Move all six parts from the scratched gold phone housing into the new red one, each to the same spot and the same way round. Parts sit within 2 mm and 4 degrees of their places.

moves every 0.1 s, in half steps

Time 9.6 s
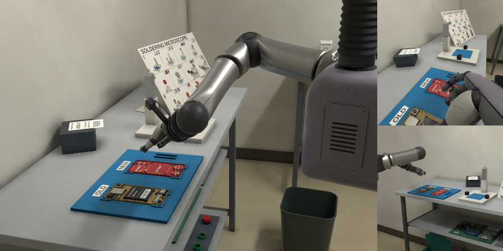C522 R469611487424564510521510597036t513506594i513573594m505536562r491534556e538559516

R500542498e500546500
R500542498e500544500
R502540498e500542500
R502538498e500540500
R500528498e502534500
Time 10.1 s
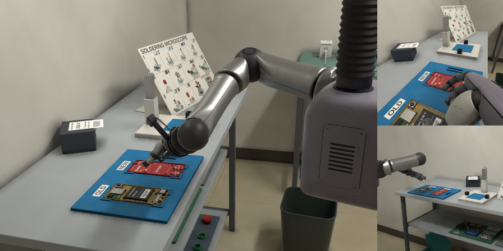C522 R469620487424564510521510597036t513506594i513573594m505536562r491534556e538569516

Re502522500
hold
hold
hold
hold
R498504500500500494500
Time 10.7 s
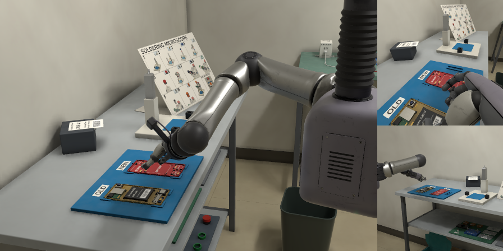C522 R469622487424564510521510597036t513506594i513573594m505536562r491534556e538571516

R496508500498500486500
R492516500495500476500
R488522500493500466500
R484528500493500462500
R484530500493500458500
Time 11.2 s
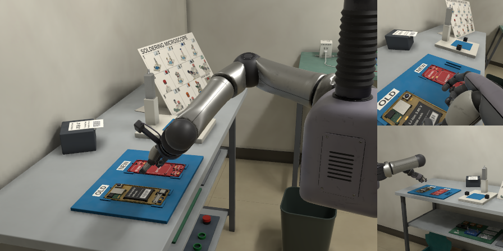C522 R467627487438578508523509597036t513506594i513573594m505536562r491534556e536572514

R484530502493500458500
R484530502493500458500
R484532502493500460500
R484532502493500460500
R484532502493500460500
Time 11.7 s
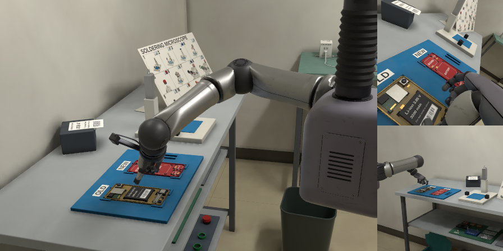C522 R464634488466594503526506596036t513506594i513573594m505536562r491534556e531574508

R484534502493500460500
R484534502493500460500
R484532500493500462500
R488524500495500472500
R494516500497500482500
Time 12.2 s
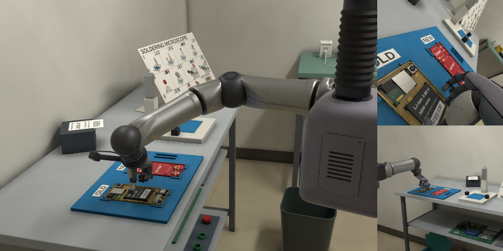C522 R462642489495600498527503596036t513506594i513573594m505536562r491534556e524580497

hold
hold
R500500498500500500500
hold
hold
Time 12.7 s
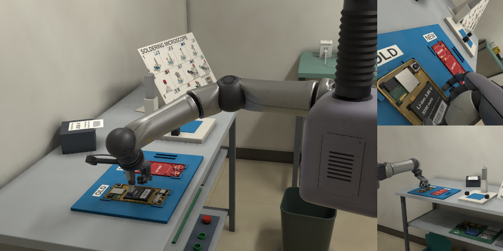C522 R461643489499600498527503596036t513506594i513573594m505536562r491534556e523581495

R500504498
R500508498
R500512498
R500510498
R502508500
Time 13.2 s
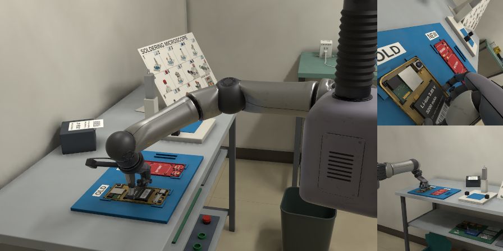C522 R461645489499600498527503596036t513506594i513573594m505536562r491534556e523582495

R502504500
hold
hold
R502500498t500502498i500495497
R502502498t500505496
Ri500500499
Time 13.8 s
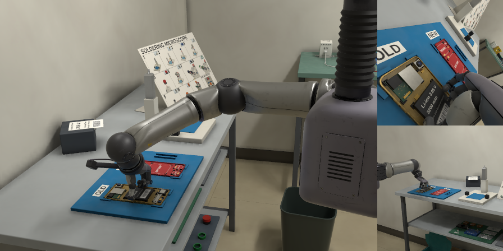C522 R461646489499600498527502596032t513508592i513570592m505536562r491534556e523583495

R500504498t499501502i500499501r500500499
Rt500502503i501495501m500500498r500500498
R500506500m500500497r500500497
hold
Rm500500497r500500498
Ri500497500r500500498
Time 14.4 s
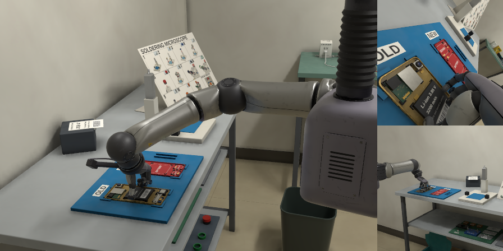C522 R461646489499600498527503596032t513508594i513569593m505536559r491534552e523583495

R500508498
R500506498m500501498r500501498
R500504498
R500502498
R500500498
R502498498
R502494498t500504500i501496500
R500484498i501495499m500500499r500500499
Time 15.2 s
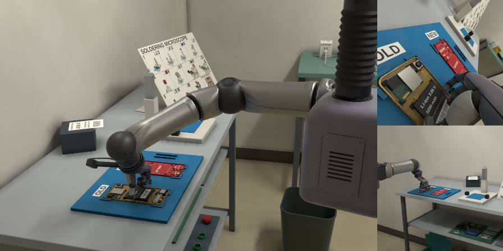C522 R461645489499600497527503596032t513509594i513569593m505537556r491535550e523582495

R500476498t500505499i501495499m500500498
R500472498t500506499i500494499r500501498
R502476502m500500498
R506482516r500501498
R513488536
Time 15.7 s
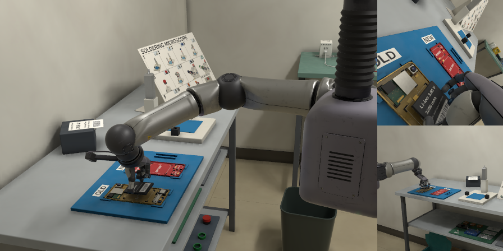C522 R461641489499600498527503596032t513509594i513569593m505537554r491536548e524580496

R522494565500500498500
R529498589
R533502605
R535504607e548502567
R535508603500500498500
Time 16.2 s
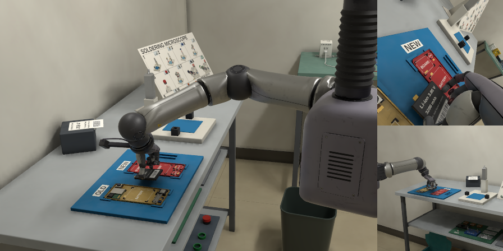C522 R467641509500600497527502596032t513509594i513569593m505537553r491537547e531578509

R533510595
R524510573502502498500
R515508550
R509504524
hold
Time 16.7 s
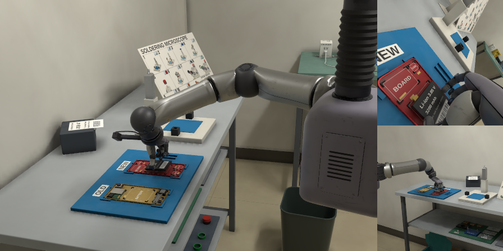C522 R472643525501600498528502596032t513509594i513569593m505537553r491537547e537579516

hold
hold
R500502498498498500500
R498506498496496500500
R500506500
R500506498
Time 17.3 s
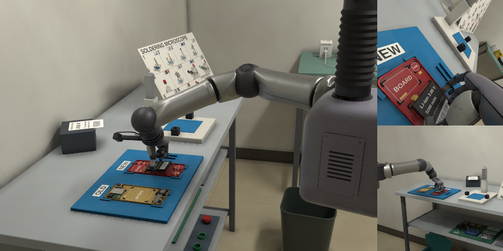C522 R472644525501600496526503596032t513509594i513569593m505537553r491537547e537579516

R500504498
R498504498500500502500
R500502498502500508500
R502502498504500512500
R504500498502500512500
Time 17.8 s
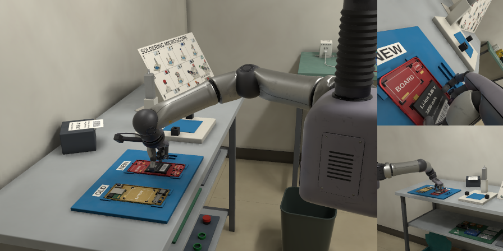C522 R472645525498600497526503596032t513509594i513569593m505537553r491537547e538580517

hold
R502500498500500502500
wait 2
Rt500503500i501497500
Rt500501500i500500501
R500498498t500498502i500502502
hold
R500494498
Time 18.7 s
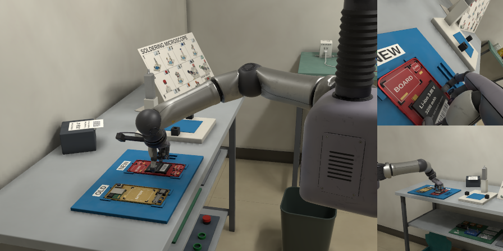C522 R472645525495600498526504597034t513507596i513571595m505537553r491537547e539579518

R500486498t500500501
R500478498
R502474498t500500499i500501501m500499503r500499503
R502476494500498500500t500499499i500502501m500499506r500498505
R502482488500492500500t500498499i500502501m500499506r500498506
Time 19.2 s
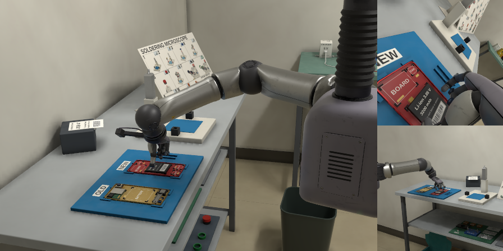C522 R472642525495600497526504597035t513507596i513572596m505536556r491535550e540577518

R501488478502482500500m500500505r500499505
R501490468502472500500i500501500
R503490460502462500500m500501502r500500502
R503490456502458500500
R505490454502456498500m500500501
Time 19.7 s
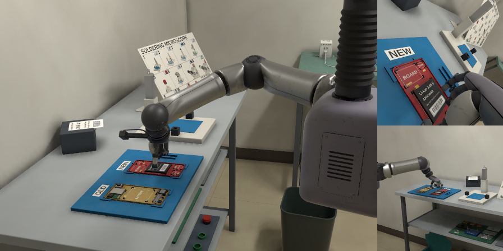C522 R472639518495600498504503600037t513505595i513574596m505537562r491534555e542574520

R503490454502456498500
R503492454502456498500
R503494454502456500500
R503494454500456500500
R503492454500456500500e514494510
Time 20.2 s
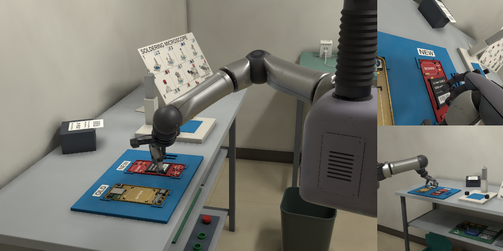C522 R473638508497600498470501595037t513505595i513574596m505536562r491534555e545571522

R503494454502456500500e514496510
R503494452502456500500e510500508
R503496454502456498500
R503496456502458498500
R503498462502464500500
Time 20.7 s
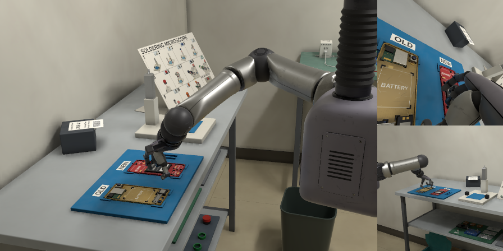C522 R473637498499600499439500579037t513505595i513574596m505536562r491534555e547571523

R501500472500474500500
R501500482500486500500
R500500492500494500500
hold
hold
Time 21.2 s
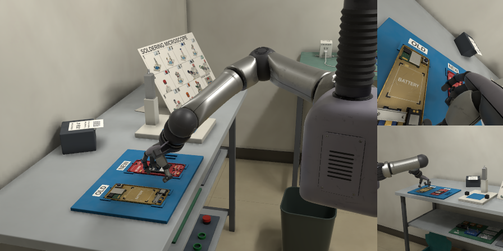C522 R474637495499600499430500571037t513505595i513574596m505536562r491534555e548570524

hold
R502498492500494500500t500507495i501492495
R502500484500486500500t501512495i501488495
R501504474500476500500i501490496
R503510466502468500500t501512499i501491499
R503514462502464500500i501495500
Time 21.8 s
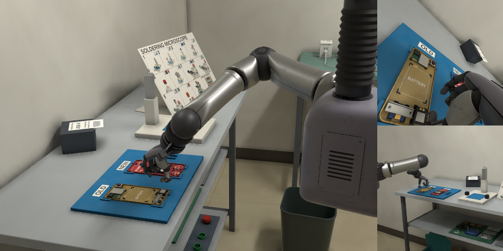C522 R474638491499600499421500562018t514517591i514561591m505536562r491534555e548570524

R503516458502462498500i501495500
R503516460502462498500t499496500i500499500
R503516462500464500500t499497499i500495499m500500498r500500499
R501514470500472500500t500501499i500498500m501500500r500499500
R501514480500482500500t501503500m500500501e500512502
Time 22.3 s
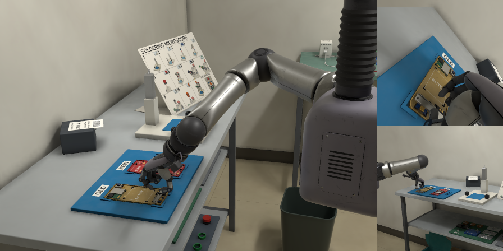C522 R474642483500600500408500538012t513520590i515555591m505536561r491534555e548571524

R500514490t501500500m500500501r500500501
R500516494t500501499i500497499m500500499r500501500
R500514498t500502500i500501500m500501500
R502512498t500502500i500499500m500501500
Ri500501501m500500501
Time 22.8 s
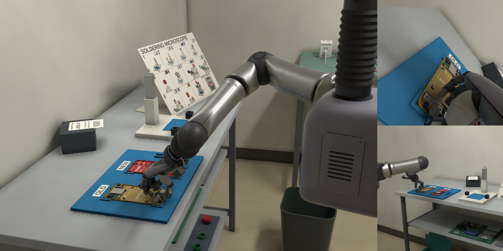C522 R474645482500600500406500535010t514523590i515554591m505537562r491534555e547573524

Rr500499500
Ri500501500
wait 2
R498498498t500504500i500495500
hold
Rt500504500i500495500
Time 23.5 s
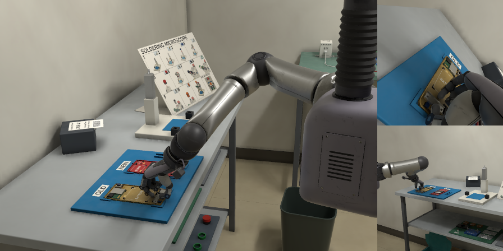C522 R474646482500600500406500535004t514527590i515551592m505537563r491533555e547573524

R500498496i500495500
Rt500497500i500495500
Ri500495500
Rt500499500i500499499
Rt501503499i501498498m500500498r500500499
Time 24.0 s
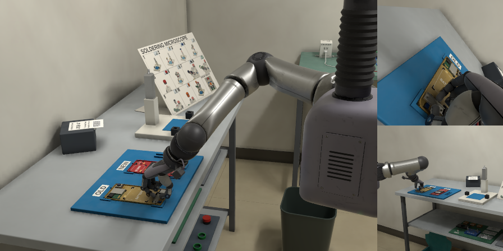C522 R474646482500600500406500535003t514525590i516546591m505537562r491533555e547573524

Rt501505499i501497498m500500497r500500497
hold
Rt500505498i500496498m500500497r500500498
Rr500500498
R500494498m500500497r500500498
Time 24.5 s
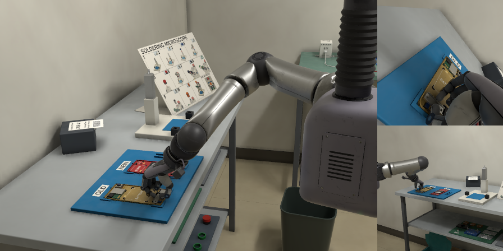C522 R474645482500600500406500535003t514526591i516547591m506537558r491533552e547573524

R500490498t501505498r500500498
R500482500
R500480500m500500498r500501498
R500478498
R502480500
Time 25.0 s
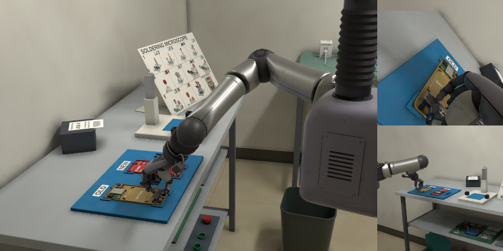C522 R474642482500600500406500535003t514526591i516547591m506537555r491534549e547571524

R504484512498498500500
R509490530496498498500
R518500556494500496500
R522508573492500496500e559510534
R524514583490500496500e567516536
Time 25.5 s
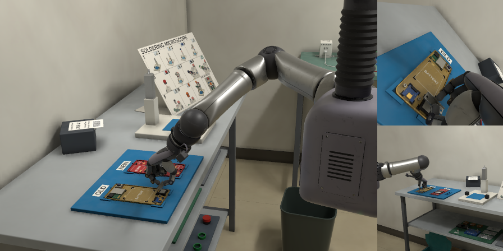C522 R477641492502600496406503534003t514526591i516547591m506537555r491534548e555571528

R524516581490500496500
R520516561492500496500
R513514540
R505508520
hold
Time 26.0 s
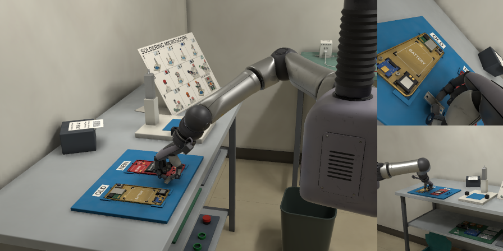C522 R480644503504600491406507534003t514526591i516547591m506537555r491534548e564573533

hold
hold
R500502496506498496500
R500508494510496492500
R500510494
R500510496506498496500
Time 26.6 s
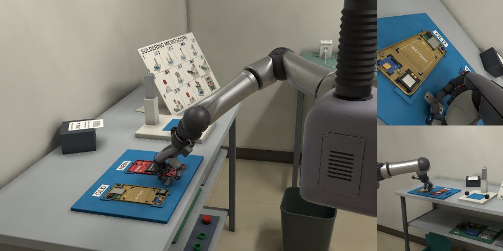C522 R480646503507600495406508532003t514526591i516547591m506537555r491534548e562573532

R500508500
R500506498
hold
hold
hold
Rt500503499i500498499r500501500
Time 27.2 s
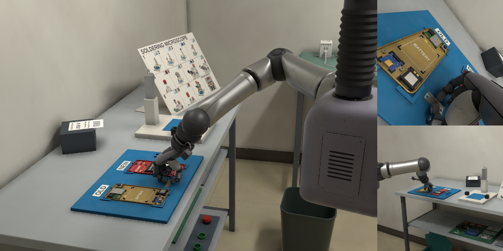C522 R480647503508600496406509532003t514526591i516547591m506537555r491535548e561573531

R500498498t500499500i500499500r500500501
Rt500498500i500502500r500499500
Rt500497500i500503500r500499500
Rt500494500i499509500m500500502r500500501
Rt499493501i498511500m500500504r500500504
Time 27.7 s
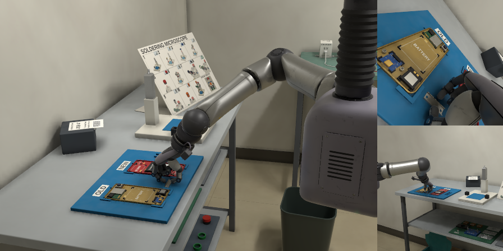C522 R480647503508600496406509532010t514521591i515552591m506537556r491534549e561573531

Rt500496500m500500505r500500505
Rt500499500m500500505r500500504
Rr500500503
hold
Rm500500501
R500498498
R500492498
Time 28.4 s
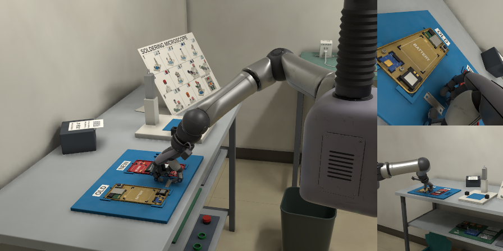C522 R480647503508600496406509532016t514519591i514559592m506536562r491534555e561573531

R500482498
R497472482500498504500
R489468454504494508500
R484478432506492510500
R482498424506492512500e464508485
